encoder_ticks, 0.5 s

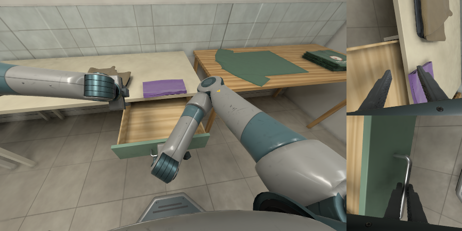R joints 82 2 -119 139 42 -104 51, 391 -2 715, 53 0 -85, -85 -1 -53, 12. L joints 105 40 -106 132 49 -82 9, 627 161 923, 70 0 -71, 71 0 70, 60. Torso joints 582. Base. Head -8 48. Camera 134 -10 1305, 66 -9 -75, -14 -99 0
2976,2067,697,3632,2531,863,2632,12,3239,2501,845,3551,2602,1116,2149,60,582,0,0,2048,1957,2594

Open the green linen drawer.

2975,2066,699,3633,2529,867,2632,0,3240,2501,845,3552,2602,1116,2149,60,582,-19,0,2048,1957,2594
